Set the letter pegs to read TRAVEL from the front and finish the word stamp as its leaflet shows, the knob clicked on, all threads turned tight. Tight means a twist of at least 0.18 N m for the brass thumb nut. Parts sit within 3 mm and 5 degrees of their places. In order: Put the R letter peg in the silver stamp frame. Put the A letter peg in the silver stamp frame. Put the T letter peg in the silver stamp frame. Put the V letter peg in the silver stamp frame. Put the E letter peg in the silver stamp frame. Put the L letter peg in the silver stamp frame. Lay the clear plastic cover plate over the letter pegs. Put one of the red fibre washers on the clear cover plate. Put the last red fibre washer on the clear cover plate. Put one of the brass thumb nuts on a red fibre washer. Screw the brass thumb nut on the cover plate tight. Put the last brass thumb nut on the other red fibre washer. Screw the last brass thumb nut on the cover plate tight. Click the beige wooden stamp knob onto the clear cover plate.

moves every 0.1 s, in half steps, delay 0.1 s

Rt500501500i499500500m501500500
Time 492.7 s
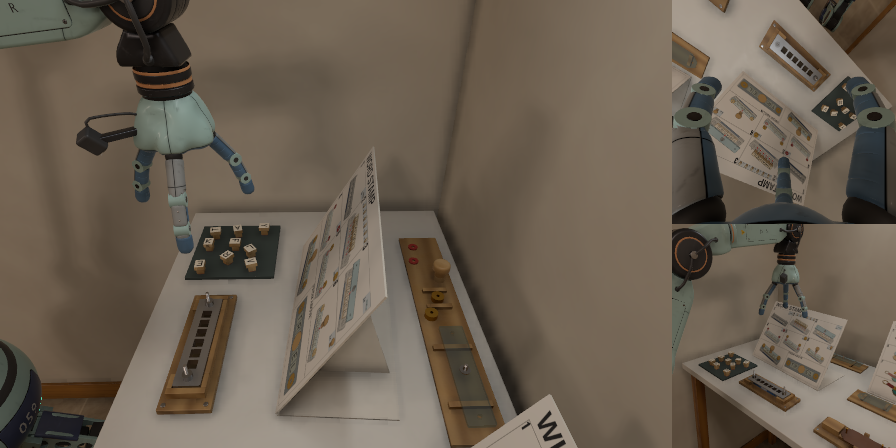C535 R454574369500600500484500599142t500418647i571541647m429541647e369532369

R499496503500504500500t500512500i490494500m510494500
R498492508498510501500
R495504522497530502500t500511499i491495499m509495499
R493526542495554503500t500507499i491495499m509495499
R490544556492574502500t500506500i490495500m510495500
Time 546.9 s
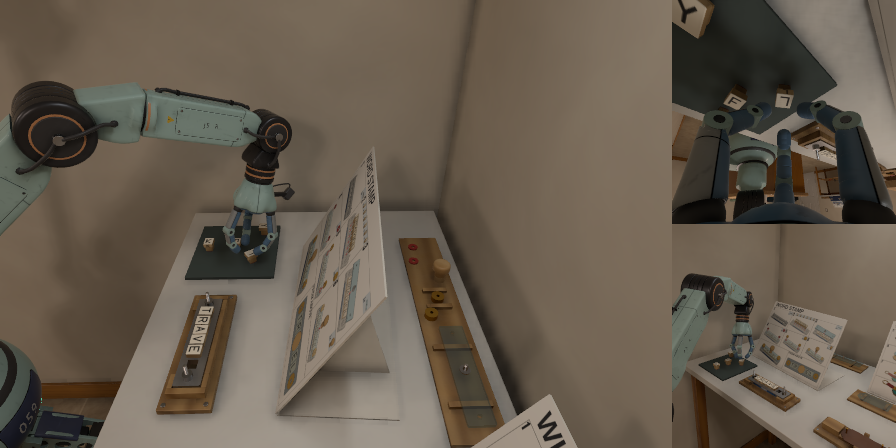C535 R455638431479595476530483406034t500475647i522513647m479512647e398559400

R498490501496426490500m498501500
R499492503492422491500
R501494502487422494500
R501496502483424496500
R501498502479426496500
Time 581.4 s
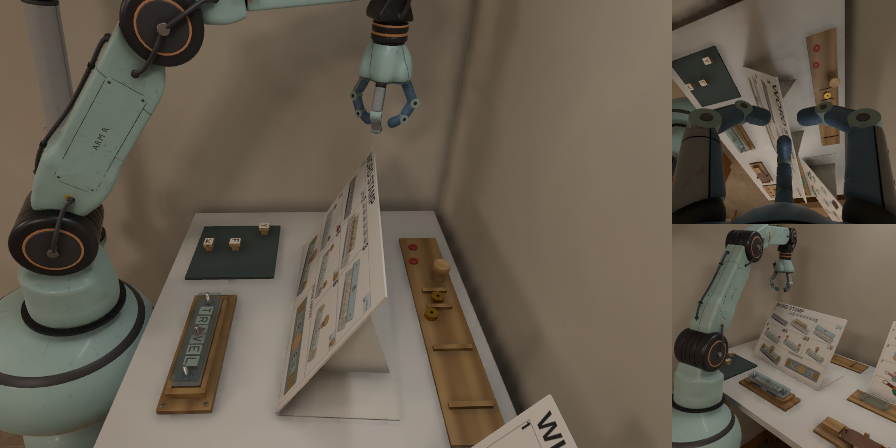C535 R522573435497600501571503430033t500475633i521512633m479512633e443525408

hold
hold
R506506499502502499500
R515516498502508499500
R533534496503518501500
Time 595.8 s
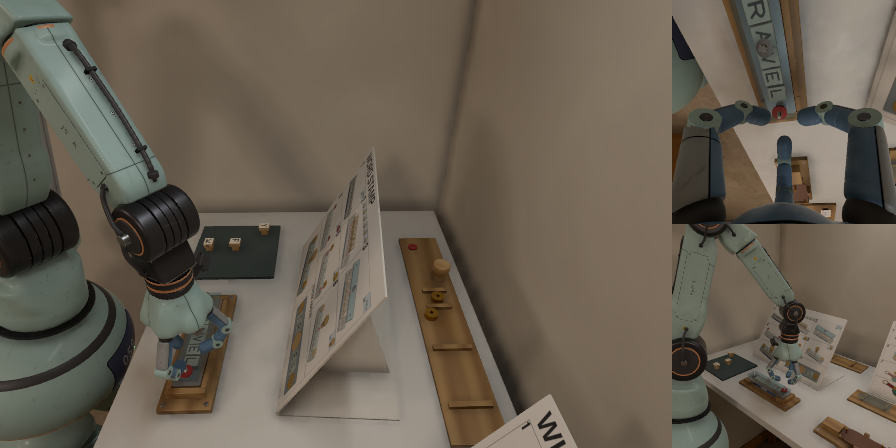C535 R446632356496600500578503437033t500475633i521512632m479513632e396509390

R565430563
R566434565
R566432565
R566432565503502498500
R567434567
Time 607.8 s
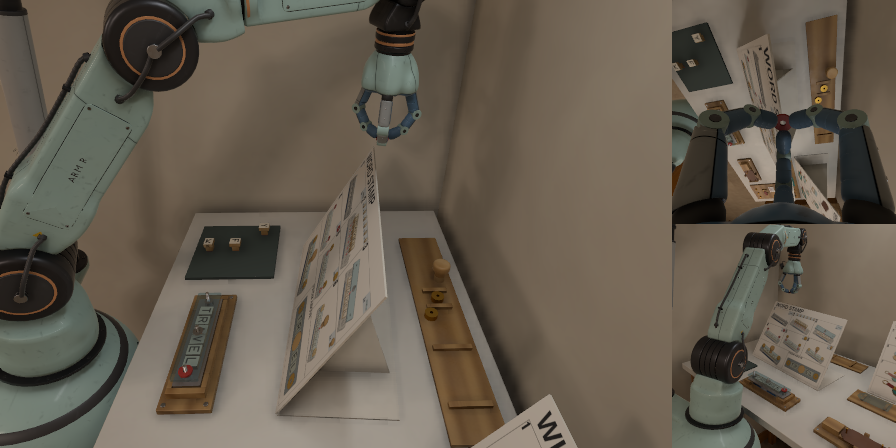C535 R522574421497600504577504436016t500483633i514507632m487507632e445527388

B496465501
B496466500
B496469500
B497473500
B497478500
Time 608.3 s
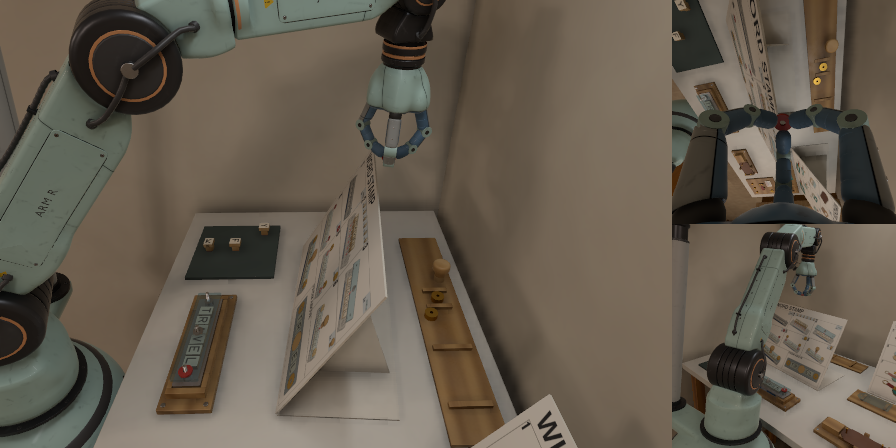C535 R523574402497600504577505436016t500483633i514507632m487507632e446527369

B498482500
B499487500
B499493500
R501500502
hold
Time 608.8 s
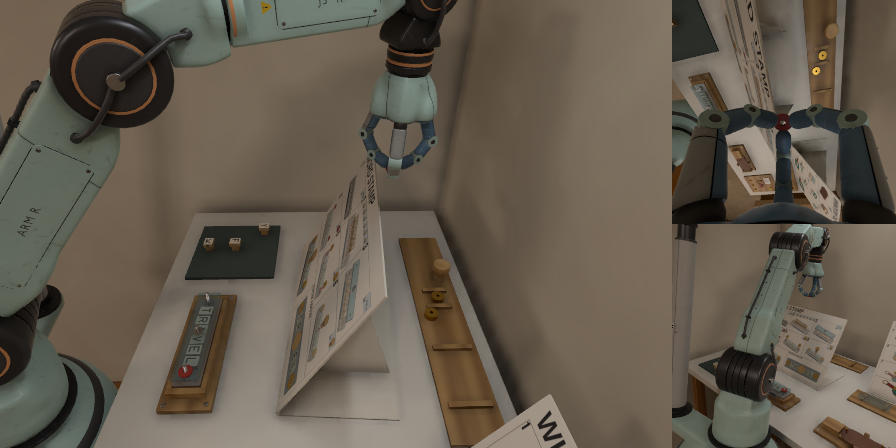C535 R524574394497600504577505436016t500483633i514507632m487507632e446527360

hold
hold
hold
hold
R491502501t500504497i496499498m503497497
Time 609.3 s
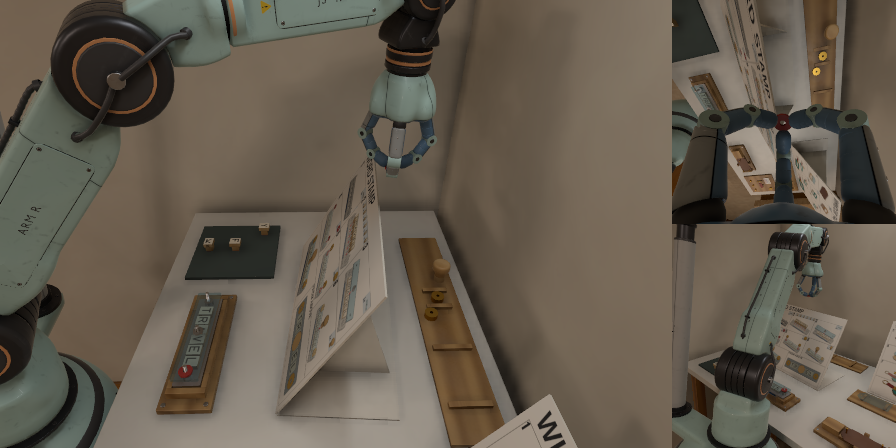C535 R524574395497600504577505436016t500483633i514507632m487507632e446527360

R478508499
R454520498
R432530497
R414538497
R407544494
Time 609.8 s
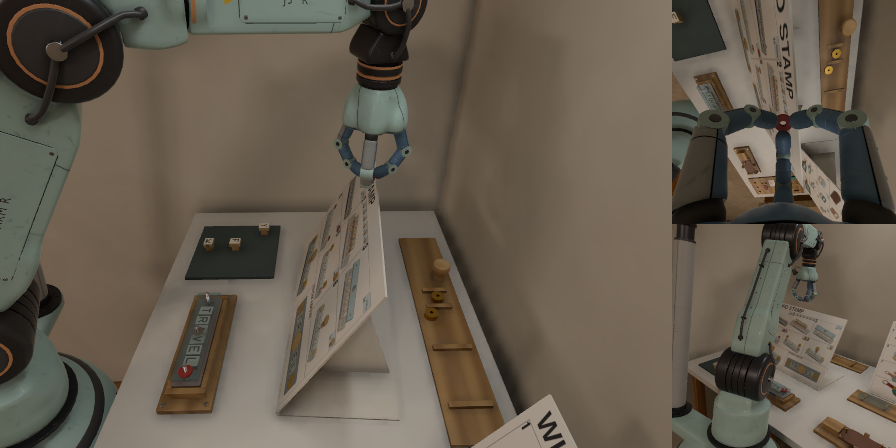C535 R512579395497600504577504436016t500484632i514507632m486507632e437520357

R403546494
R404546496
R405550498
R406554497
R409556497
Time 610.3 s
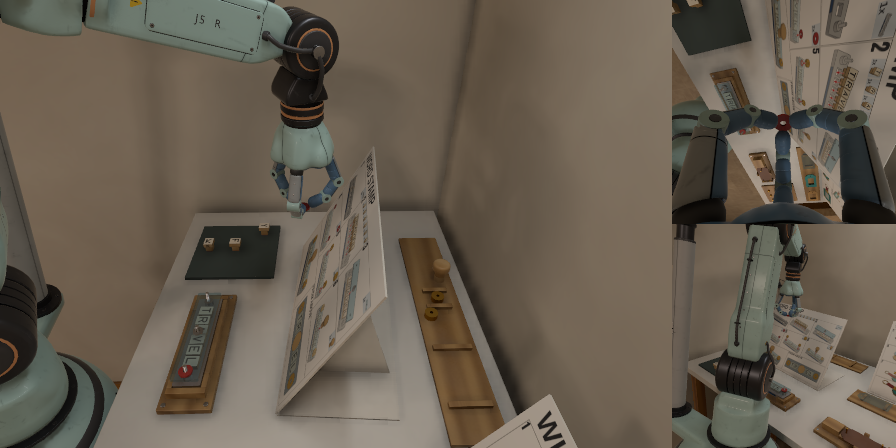C535 R486592393498600504577504436016t500484632i514507633m486507632e417511349

R412558498
R417564499500498500500m504498498
R418568501
R420570500501498502500
R423572501499496503500
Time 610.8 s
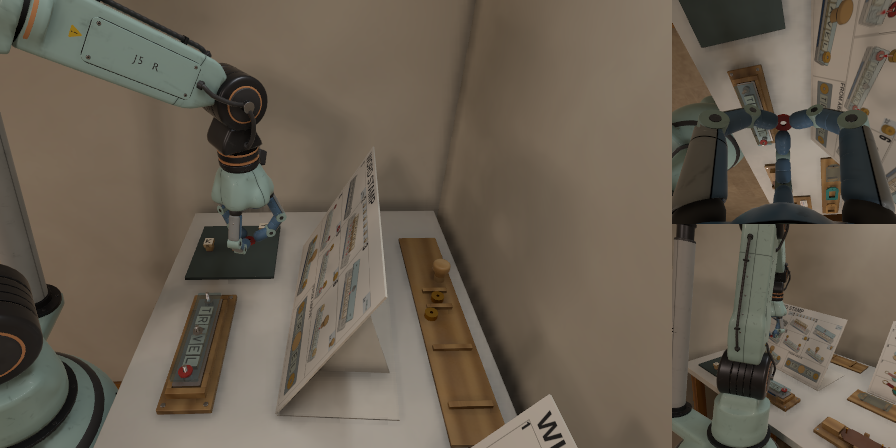C535 R463610393498600503578504437016t500484632i514508633m486507632e406508342

R424572502
R427570503500498500500
R440560502
R458548500501498502500
R474544500
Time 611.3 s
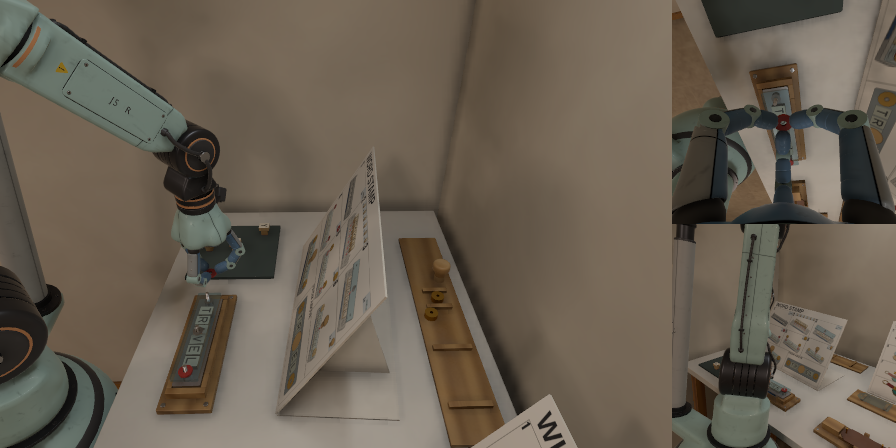C535 R445628394498600503579503439016t500484632i514508633m486507632e405508341

R487540501
R494534501m505499498
R500526500
R499516498
hold
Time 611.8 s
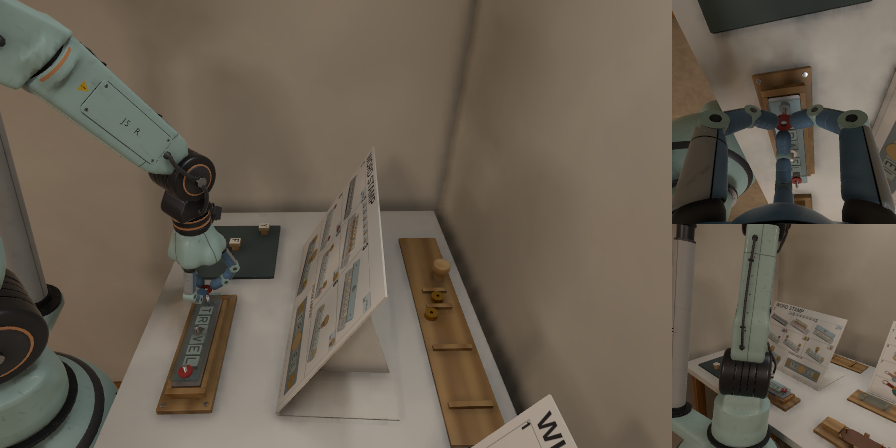C535 R442637394497600503579504439016t500484632i514508633m486507633e410509346

hold
hold
R500500500494500494500
R501502502491500489500
R501506502491500489500
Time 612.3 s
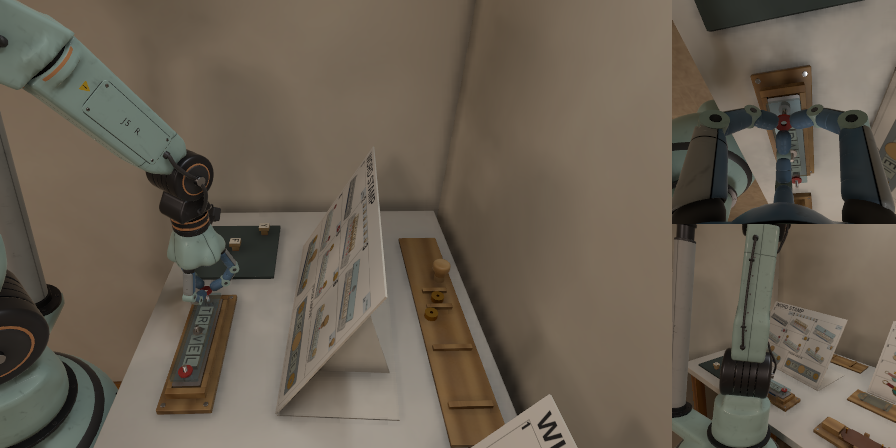C535 R442637394500600500579500439016t500484632i514508633m486507633e410509347

R501508502493500493500
R500510500
R500512500
R499516498t500502499i496497497m505499497
R500516500
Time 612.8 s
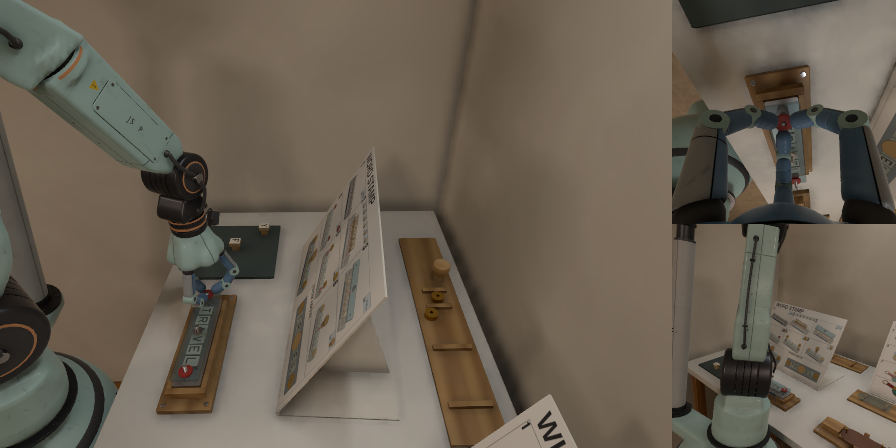C535 R442640394504600497579494439016t500484632i514508633m486507633e412509349

R500510500
hold
hold
Rt500502499i496498497m503499498
Rt500501499i499499499m501500499
Rt500499500i501501500m499501500
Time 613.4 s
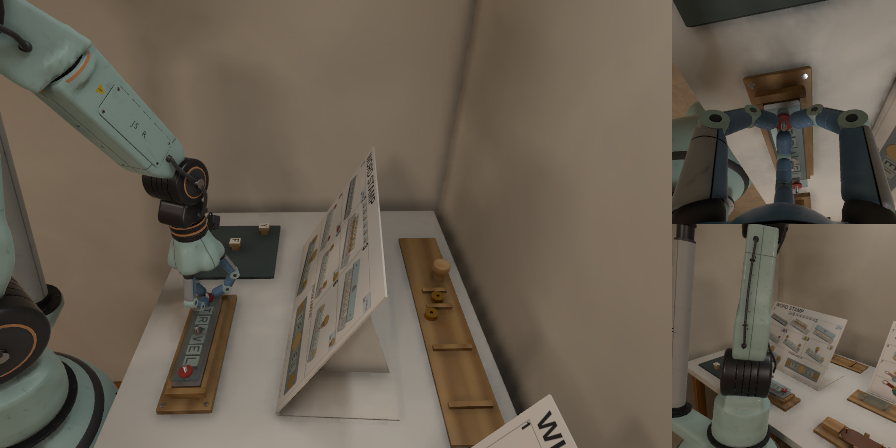C535 R442642394504600497579495439016t500484632i514507633m487508632e413510351

Rt500496500i503502500m497502500
Rt500494500i505503500m495503500
Rt500493500i507504500m493504500
Ri505503500
hold
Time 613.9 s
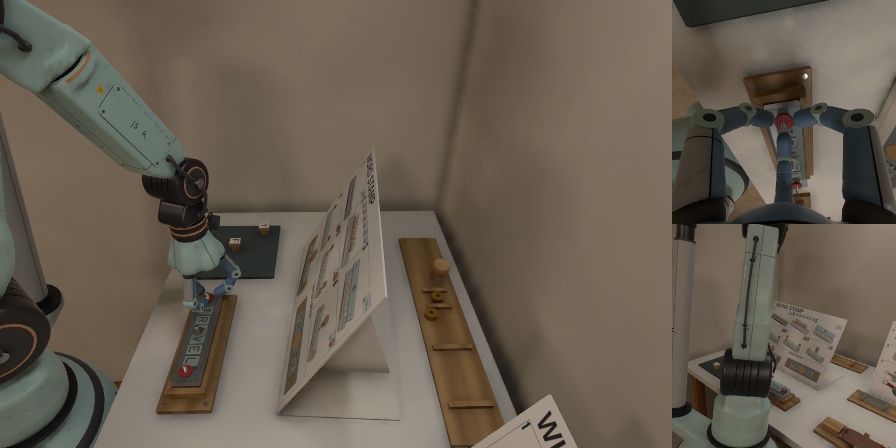C535 R442642394504600497579495439026t500479632i519510633m482510632e413510351

hold
Rt500499501
R500498500
R500488500
R503472501
R516450499
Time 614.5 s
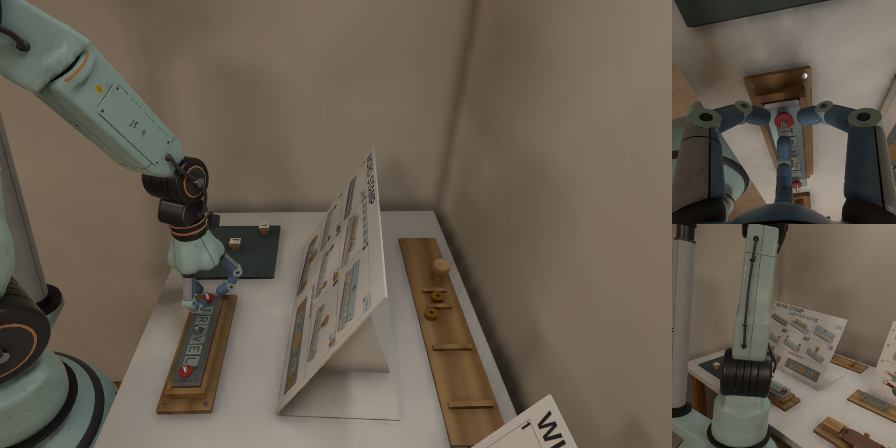C535 R442641394504600497579495439033t500475633i522512633m479512632e413510350

R532432499t500499500i501501500m499500501
R553424498
R572428498499500498500m499500500
R582432496
R585434497
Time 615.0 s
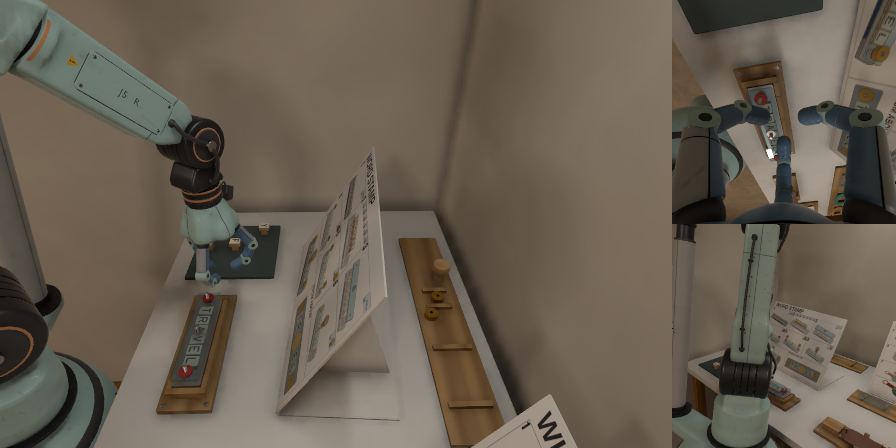C535 R453623393505600497579494439035t500474633i522513633m478512633e406508343

R585436497501500497500
R585436497501502497500
R584432495499506498500
R582432496500508500500
R580430496502512499500
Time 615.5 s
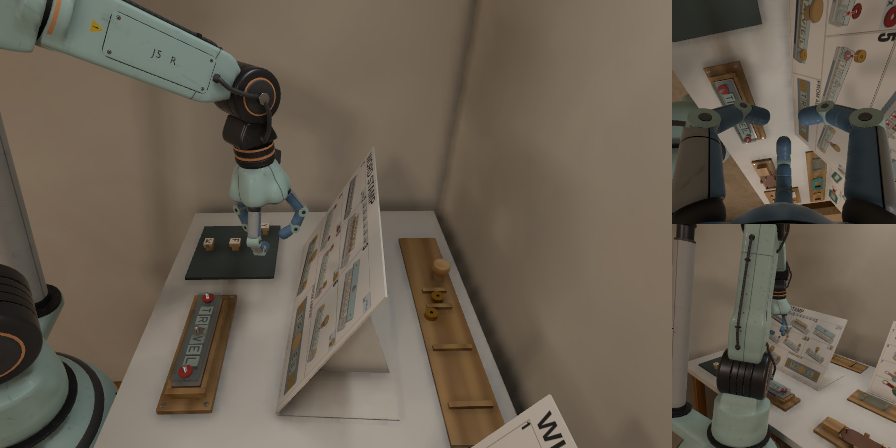C535 R476605392505600498578494438035t500474633i522513633m478512632e410509345

R577428495500518500500
R581432497501522502500
R589440499501524502500
R596452504503526501500
R601466508503526501500
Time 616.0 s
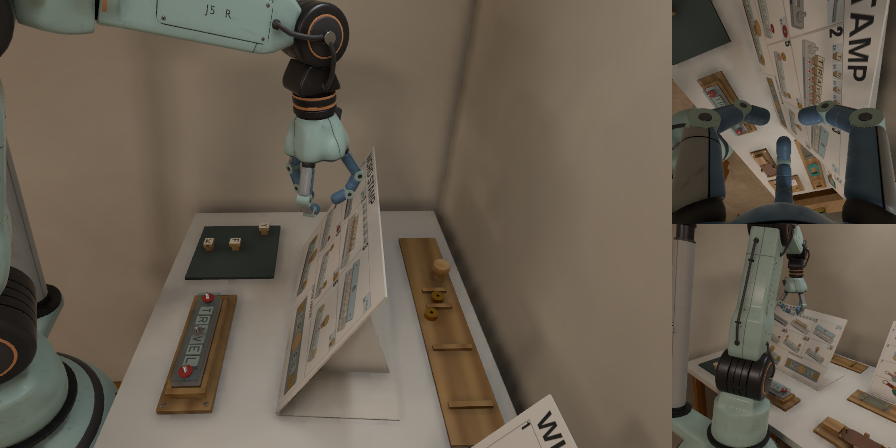C535 R498586391503600498567497426035t500474633i522513633m478512632e421512351

R607480509503524501500
R608494511503520501500
R600520509503516501500
R593546506503512501500
R578572504
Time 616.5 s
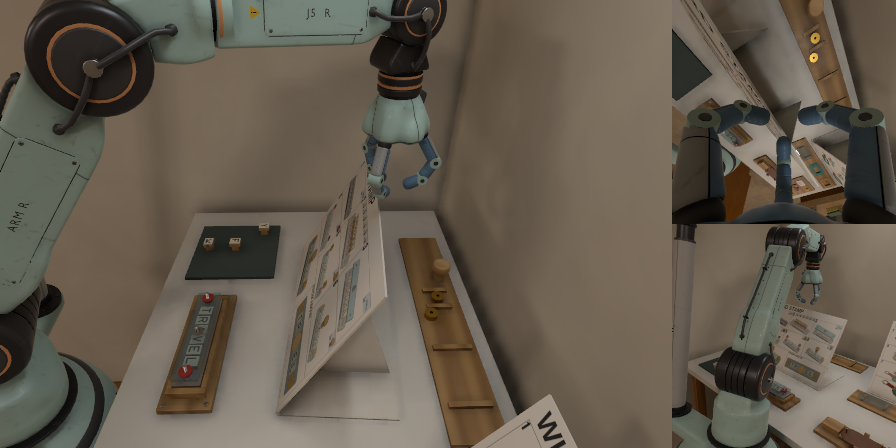C535 R526582393501600501551500414035t500474633i522513633m478512632e445526360

R564590501500498500500
R547598499499494498500
R536604497499490498500
R527604495499490498500
R522606494500490500500
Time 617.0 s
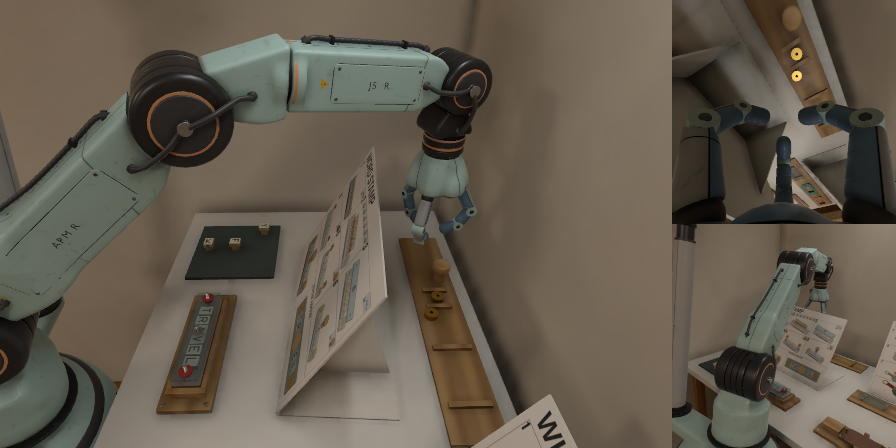C535 R542605393500600501552501415035t500474633i523513633m478512632e460541363

R520608495500488500500
R520606495499488498500
R518594496499490498500
R516580495500492500500
R510558496500494500500
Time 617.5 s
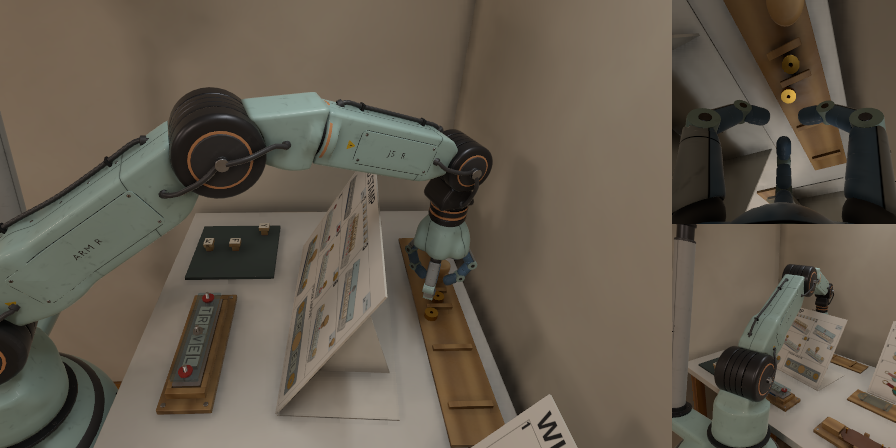C535 R547633392500600500561500420035t500474633i522513633m478512632e467551365

R504538500
R501518502
hold
hold
hold
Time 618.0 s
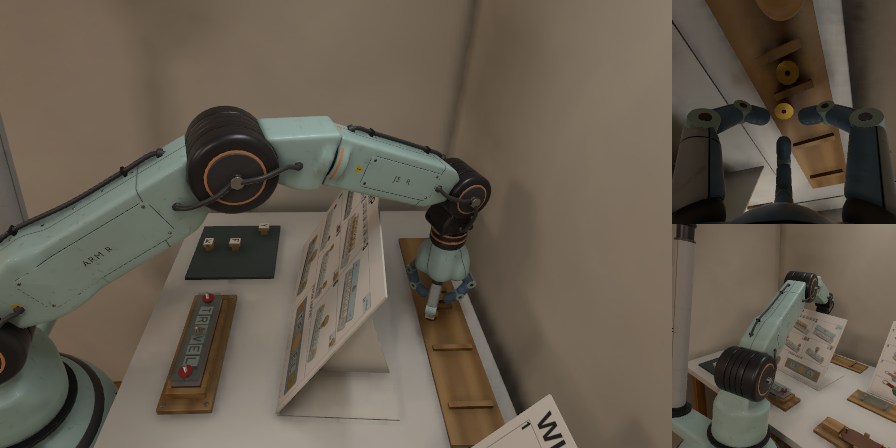C535 R549643392500600500563500422035t500474633i522513633m478512632e470556365

R500508500
R500520500
R502530499
R502534499
R500530500
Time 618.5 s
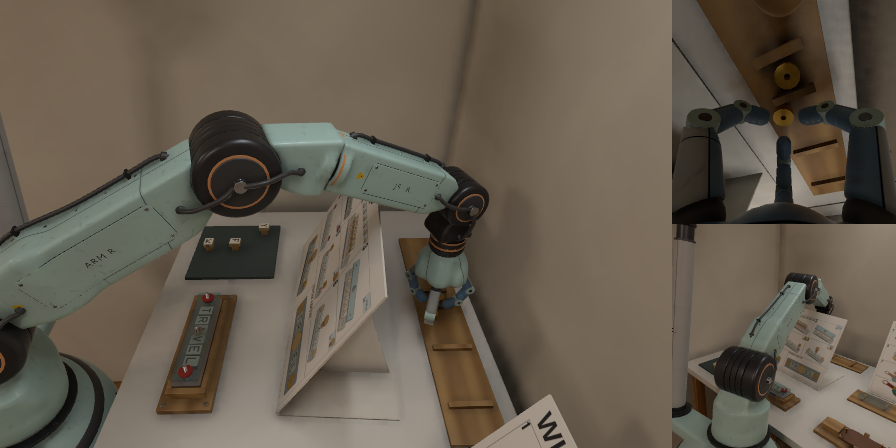C535 R549647392500600500563500422035t500474633i522513633m478512632e471557365

R498522501
R498512501
R500504500
hold
Rt500506500i495498500m504498500
hold
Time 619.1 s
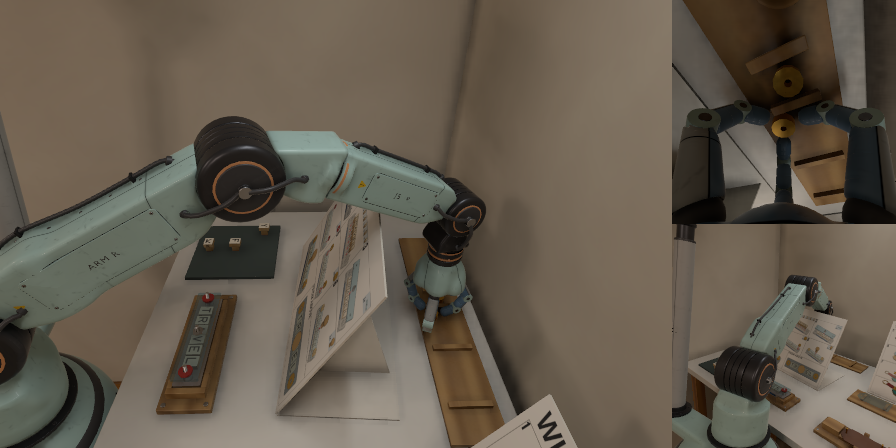C535 R549651392500600500563500422035t500474633i522513633m478512632e472559366

Ri495497500m504498500
Rt500503500i495497500m504498500
Rt500503500i495497500m504498500
Rt500499499m504498500
Rt500500499i498499499m502499499
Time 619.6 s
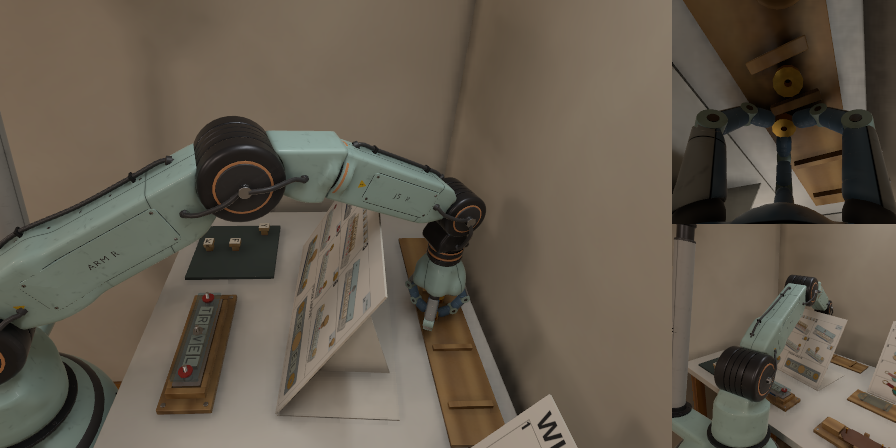C535 R549651392500600500563500422023t500481633i516509633m483510633e472559366

Rt500502498i496497497m504498497
Rt500505497i493496494m506496495
Rt500505497m507496495
hold
Ri494497496
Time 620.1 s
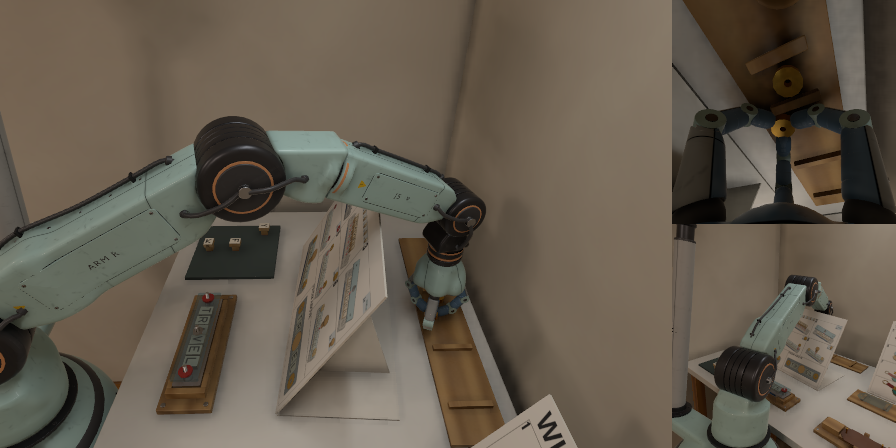C535 R549651392500600500563500422020t500481632i515508632m484509632e472559366

hold
hold
R500486500
R500470500
R498444501500498500500
R497422502500494500500
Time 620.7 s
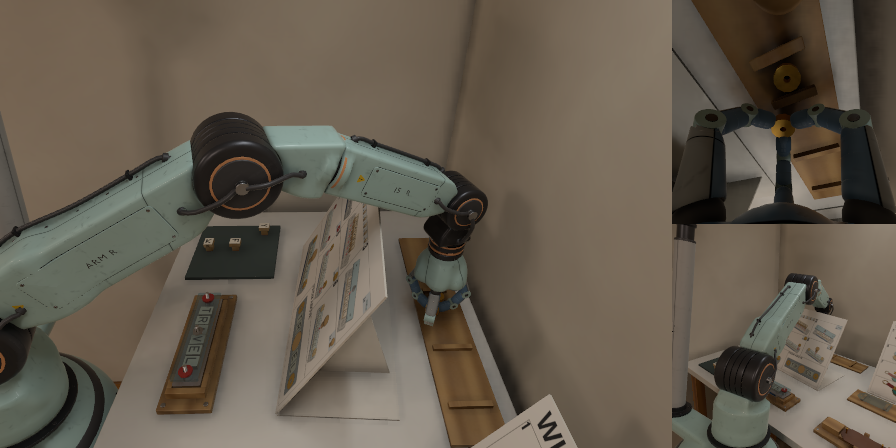C535 R549647392500600500563500422020t500481632i515508632m484509632e471558365

R493404504501490502500
R491398505501488502500
R493394504501488502500
R492396502500488504500
R490394504500486504500
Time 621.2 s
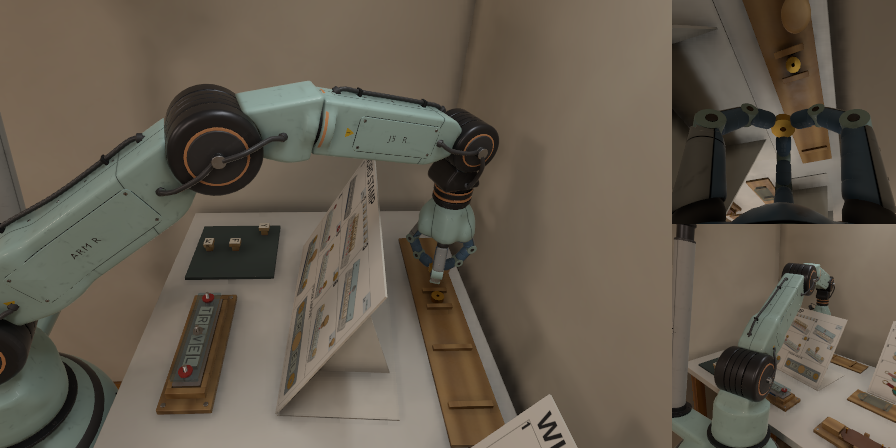C535 R547620393499600501570501429020t500481632i515508632m484509632e466549364

R487394506501484502500
R478398506501478502500
R468402506501472502500
R452408506501460502500
R436422507501450502500
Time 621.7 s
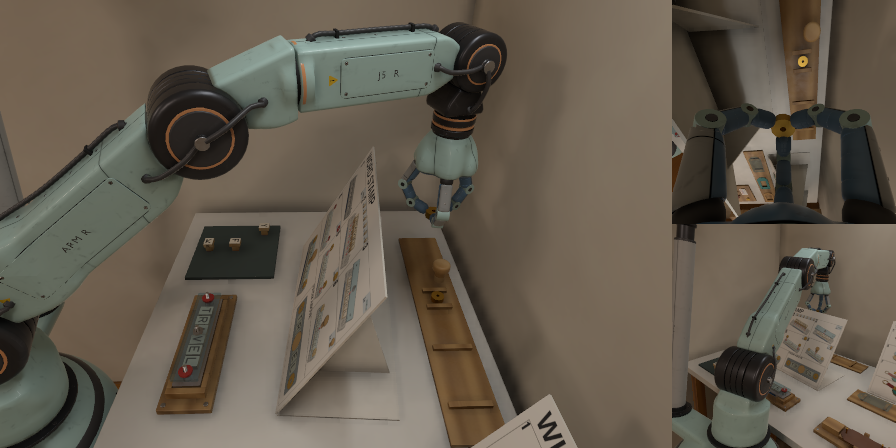C535 R541592394498600502584503445020t500481632i515508632m484509632e462544364

R416442505500438500500
R403462503499428498500
R396484503499422498500
R394502504500422500500
R396516503500420500500
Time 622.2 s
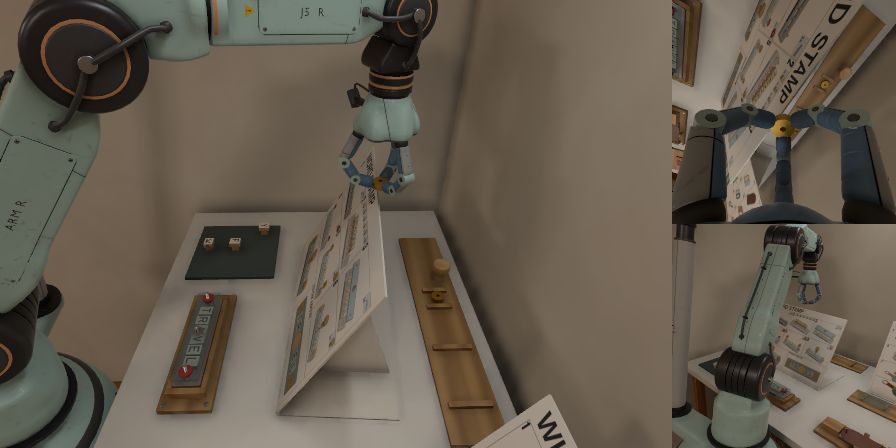C535 R516582395499600500600501506020t500481632i515508632m484509632e441523360

R400526501500418500500
R401538500500416500500
R406550499502416499500
R413560500501418497500
R421566497499420498500
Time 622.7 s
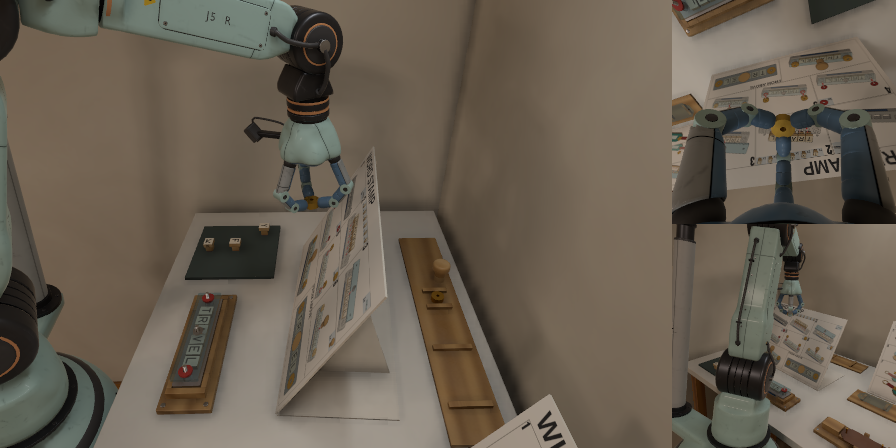C535 R490592395501600500567499574020t500481632i515508632m484509632e419511351

R423572498500418500500
R423574498500420500500t500503499i493498496m506496496
R423572498500422500500
R421570497500420500500
R421566497500422500500
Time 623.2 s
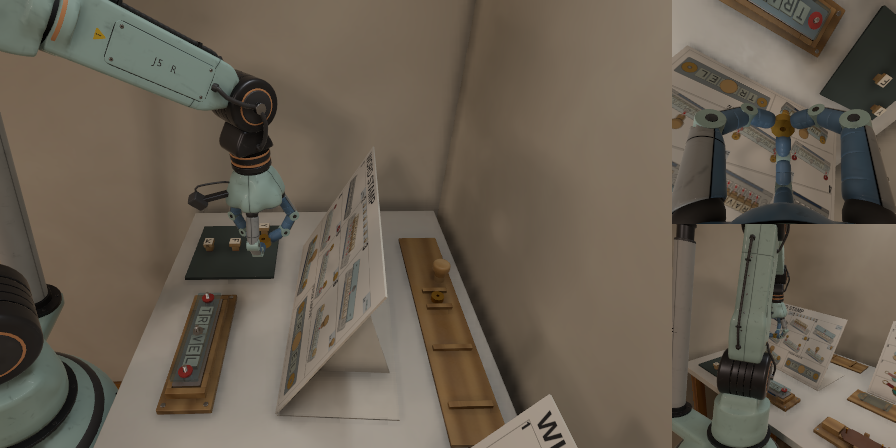C535 R469612395503600501498499600020t500481632i515508632m484508632e410508345

R416566498498422501500
R416562498497426502500
R419560498498428504500
R435552498499442506500
R454546498499458503500
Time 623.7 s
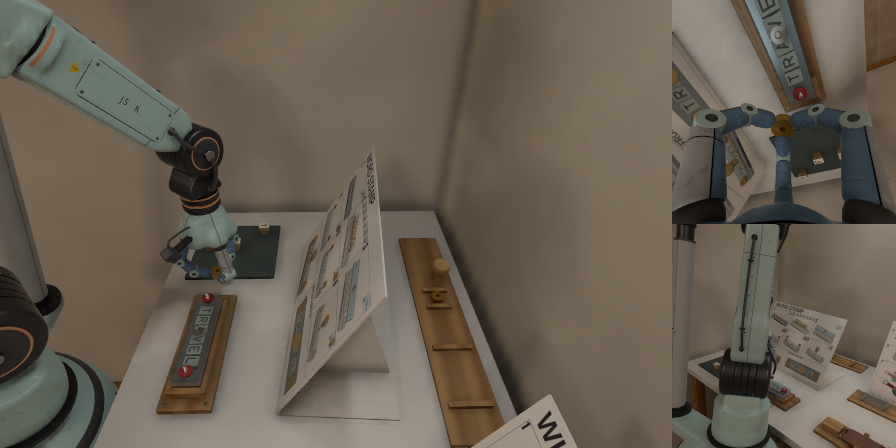C535 R447629394501600500434501575020t500481632i515508632m484508632e407508343

R476538499501478502500
R488528500501492502500
R497514499
hold
hold
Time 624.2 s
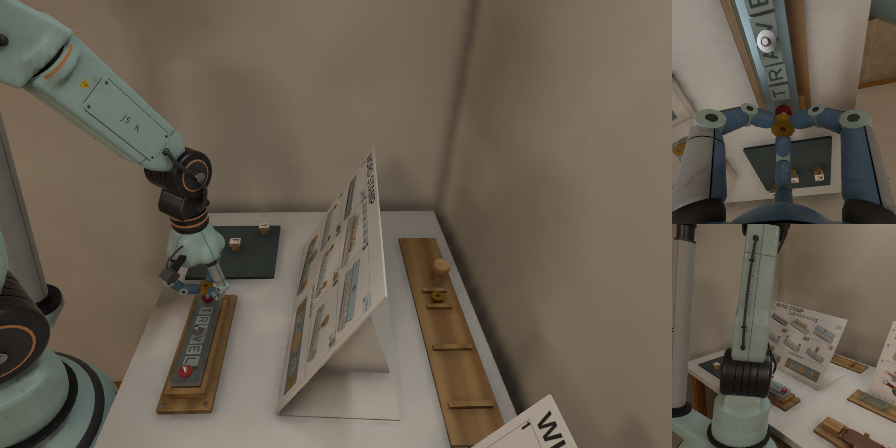C535 R442637394500600500423500564020t500481632i515508632m484508632e410509347

hold
R501506502
R498510501
R498512501
R500512500
R500512500
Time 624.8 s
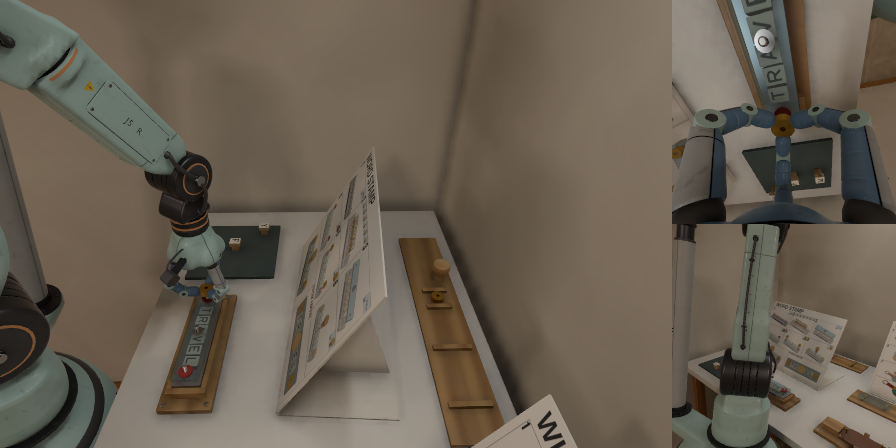C535 R442639394500600500423500564020t500481632i515508632m484508632e411509348

R500512500
R500508500
hold
hold
R501502502500516500500t500506497i492496495m509495494
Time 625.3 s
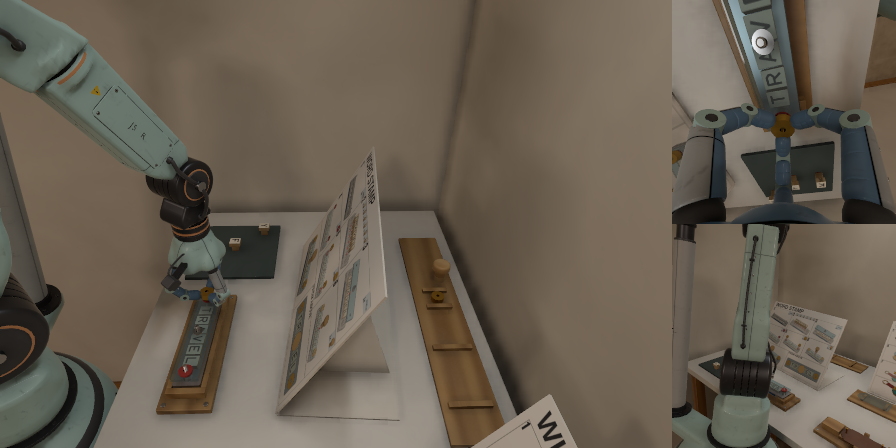C535 R442641394500600500424500564020t500481632i515508632m484508631e413509350

R501502502500538500500i491495495m510494494
R501502502500568500500
R503502501500592500500i490495494
R503502501500606500500
R503502501500610500500
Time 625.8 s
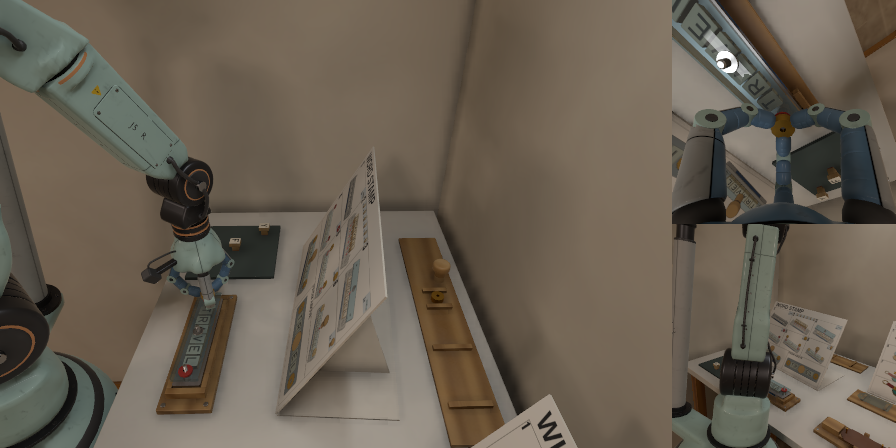C535 R442641394500600500469500595020t500481632i515508632m484508631e413510350

R503502501500610500500
R503502501500606500500
R503502501500608500500
R503502498500608500500
R503502498500608500500
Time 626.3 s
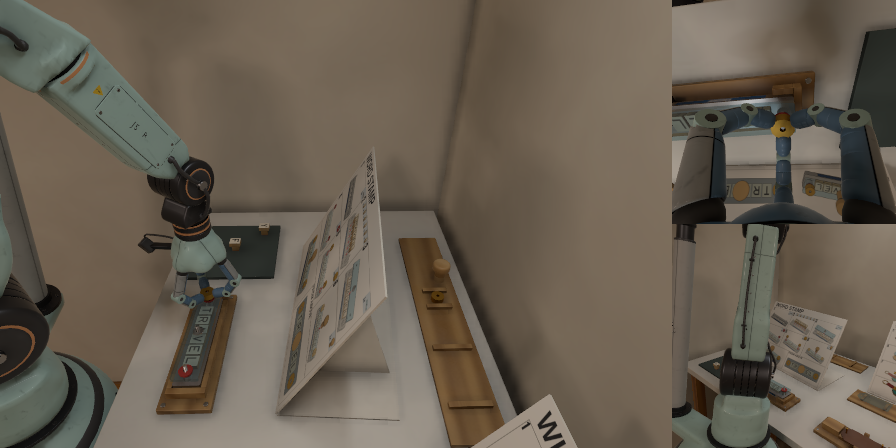C535 R443641395500600500564500577020t500481632i515507632m484508631e413510350

R503502498500608500500
R503502498500610500500
R502502496500608500500
R502502496500608500500
R501502497500608500500
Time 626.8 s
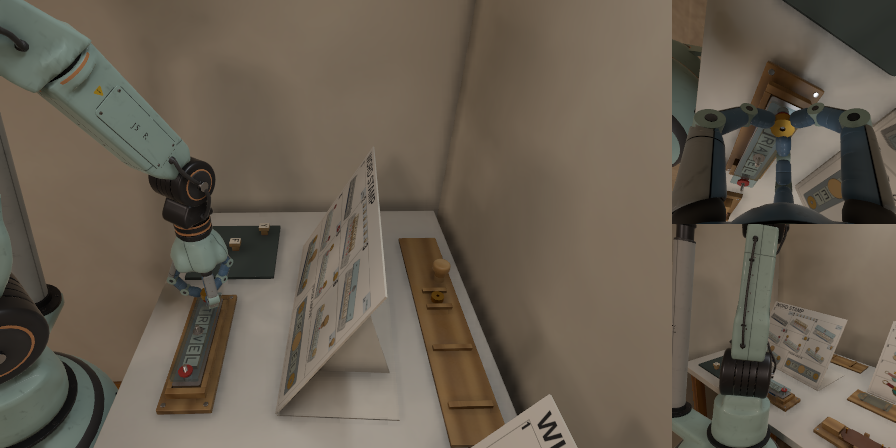C535 R443641394500600500599500487020t500481632i516507632m485508631e413510350

R501502497500608500500i489497494m508494494
R501502497500608500500
R501502497500608500500
R500502496498608501500
R498502497498608501500
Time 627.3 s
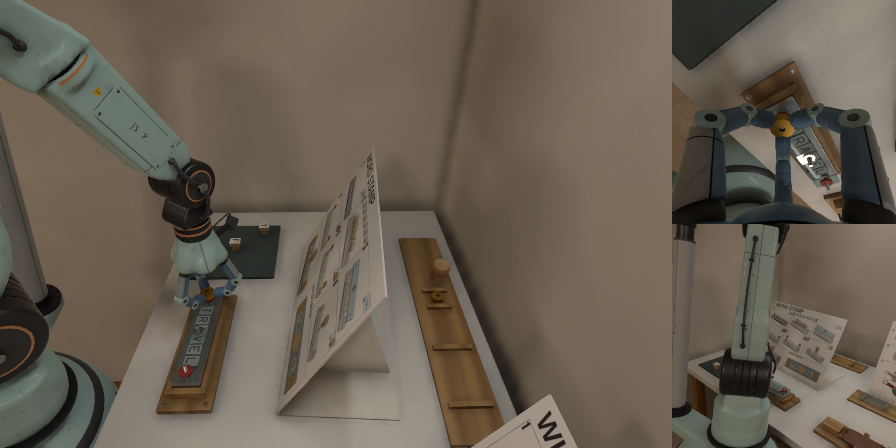C535 R443641394500600501543501410020t500480632i515507632m484508631e413510350

R499502498500604500500t500505498i492498496m507496496
R499502498499582498500t500502499i497499499m502498499
R499502498500552500500t500499500i501500500m499500500
R499502498500526500500t500496500i503502500m497501500
Rt500496500i504502500m497502500
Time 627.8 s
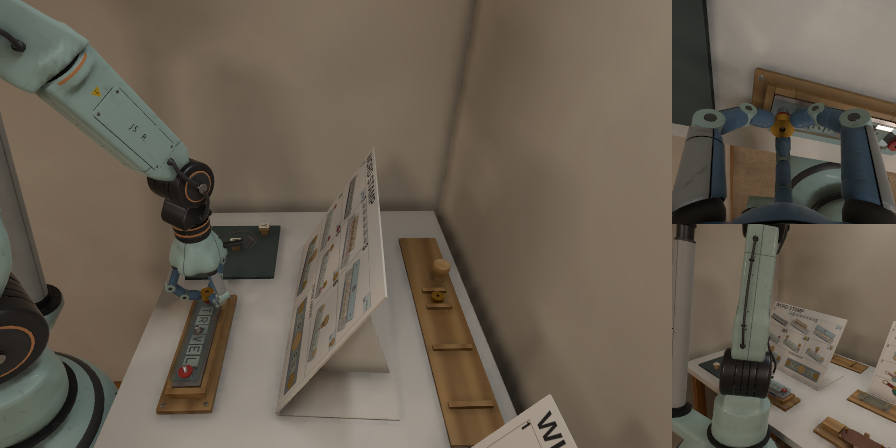C535 R443641394500600501473501404022t500479632i516507632m483508631e413509350

Rt500497500i503502500
Rt500499500i503502500
Ri502502500m499502500
R501500502500496500500i501502501m499502501
R501500502500492500500i501502501
R499500503500488500500m499501501
